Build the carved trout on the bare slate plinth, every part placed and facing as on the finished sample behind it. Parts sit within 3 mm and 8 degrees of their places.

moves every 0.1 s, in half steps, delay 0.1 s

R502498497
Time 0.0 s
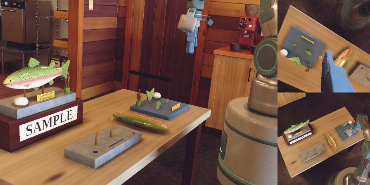C516 R562557625500600501472501404090e598446550

B499496500
B496484500
B492469500
R506498506 B488456500
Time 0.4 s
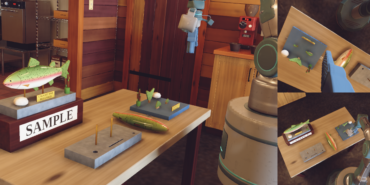C516 R564557628500600501472501404090e600447552

B486448500
B485445500
B486446500
B488453500
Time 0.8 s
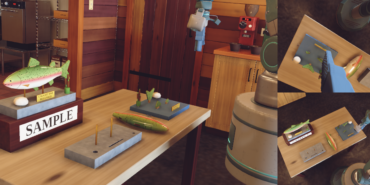C516 R578557651500600500472500404090e614447575

B491464500
B494479500
hold
hold
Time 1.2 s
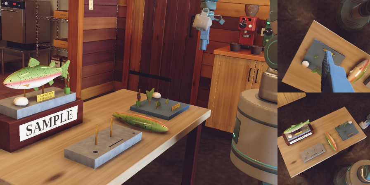C516 R583557660500600500472500404090e619446583

hold
hold
hold
hold
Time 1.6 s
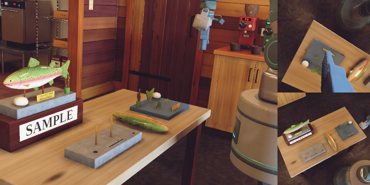C516 R583557659500600501472500404090e619446584

hold
R499502497500504500500
R498510496500510500494
R491522495500518500500
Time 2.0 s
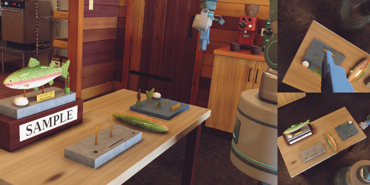C516 R582558659500600500469500405090e618447584

R486530492500526500489
R485536491500534500500
R485540491502536501494
R482542491502538501500
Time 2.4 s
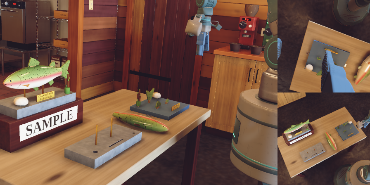C516 R579565658500600500451500413075e616448587

R482544491500538500495
R482544491500538500500
R483542490502536501494
R483542490502536501500
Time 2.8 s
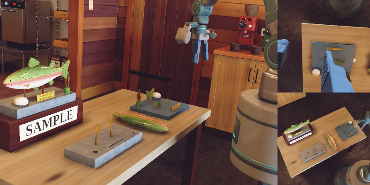C516 R575575657500600500428500430064e612451591

R482542491500538500495
R481542493500538500500
R481542493502536501494
R482542491502536501500
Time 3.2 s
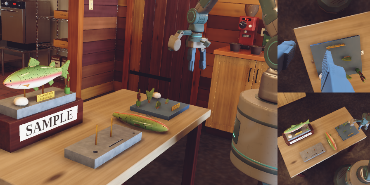C516 R571585656501600500412501452053e608455595

R483542490502538501495
R482542491502538501500
R482544491500536500495
R482544491500536500500
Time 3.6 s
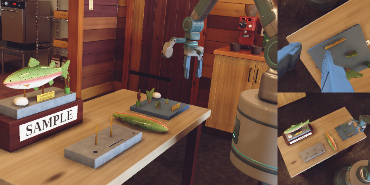C516 R567594654500600500402501479042e603460599

R482542491502538501494
R482542491502538501500
R482542491502536501495
R482542491500536500500
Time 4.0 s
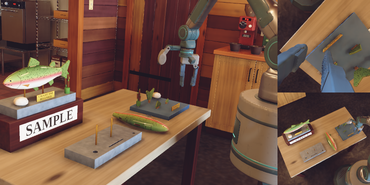C516 R563604653501600500400501506031e598465603

R484542492500538500494
R484542492502538501500
R482542491502536501500
R482542491502534501500
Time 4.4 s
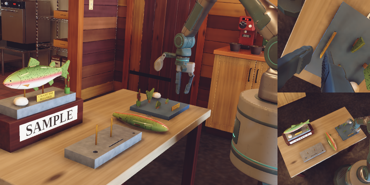C516 R559614652501600500406500533024e592471607

R485542493502530501500
R491536495500520500500
R498528496
R499514497502502501500
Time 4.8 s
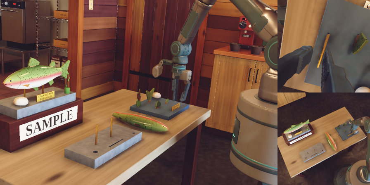C516 R556623651501600500414501550024e588478610

hold
hold
hold
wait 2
R502496497
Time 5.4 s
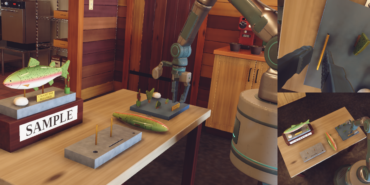C516 R556624651500600500414500551024e587479610

R502494497
hold
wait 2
R501502498501502503500
R498510499501502505493
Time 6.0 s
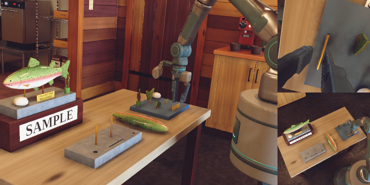C516 R556624651500600500414500551024e587479610

R499526497501502505500
R499538497502500504488
R502534497
R505520496
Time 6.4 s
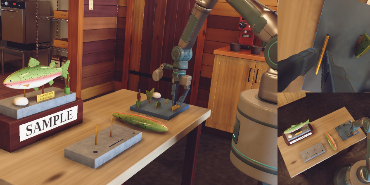C516 R555629651497600501414497551012e586482612

R505506496
R502500497
hold
R501498498500500500488
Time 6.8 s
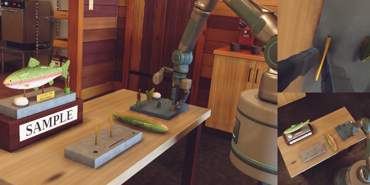C516 R556632651497600502414496551012e586484613

hold
hold
hold
hold
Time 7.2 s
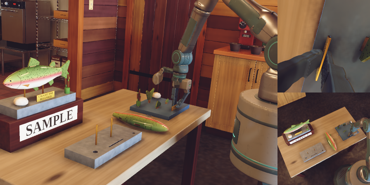C516 R556632651497600501414497551003e585484614

hold
R502490497
R502478497
R498456492
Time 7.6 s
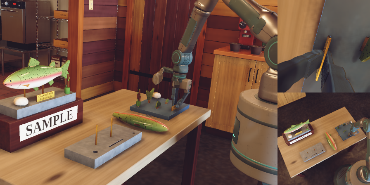C516 R556631651497600502414496551003e586483613

R493434484
R480434463502502501500
R464456432
R452480408503500502500
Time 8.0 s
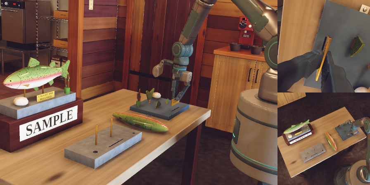C516 R554621647496600502415496552003e587475607

R448490401502498504500
R448492401
R449490402501500503500
R449492402502500504500
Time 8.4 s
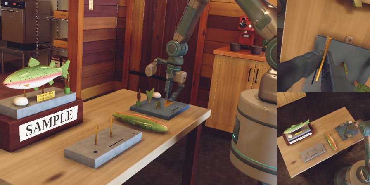C516 R543618627495600504414493551003e581470595

R449490402502500504500
R447490403502500504500
R448492401502500504500
R448492401502498504500
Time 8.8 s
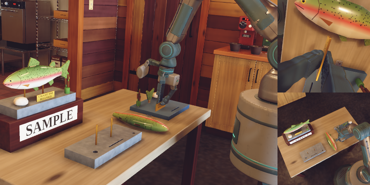C516 R532617607493600507415490551003e574468581

R448492404
R448492404501500503500
R448492404501500505500
R448492404
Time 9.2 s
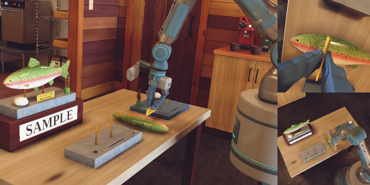C516 R520616586491599508415488551003e568467567

R448492404502500504500
R447492403502500504500
R449492402502498504500
R448492404502498504500
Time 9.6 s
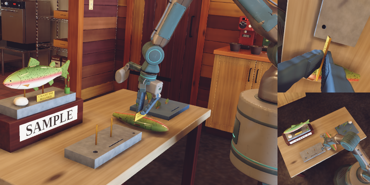C516 R509615566488599511415484551003e564468553

R448492404502500504500
R448492404501500505500
R449492406
R456506418501500503500
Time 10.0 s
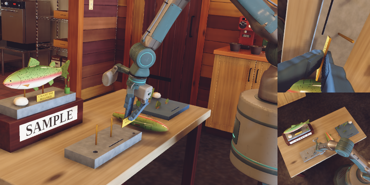C516 R496613542485598513415481550003e560473537

R467528438501500503500
R480542463
R495538485
R501522498
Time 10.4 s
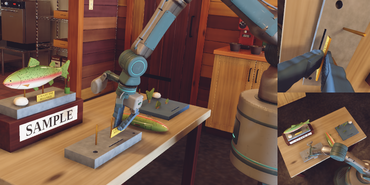C516 R490619531485598514416480550003e556479531

R503508502
hold
hold
hold
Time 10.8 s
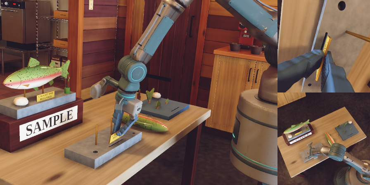C516 R490622530484598513416480550003e554481531

hold
hold
R502496504
R504496505
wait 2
R502496501
hold
R502498501
R503500499502500501500
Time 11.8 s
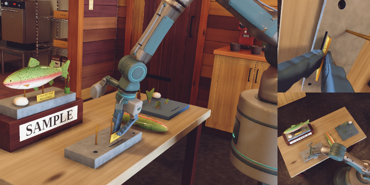C516 R490622531484598513416480550003e555481531

R501502498
R502504497
R501504498499498502500
R503502499
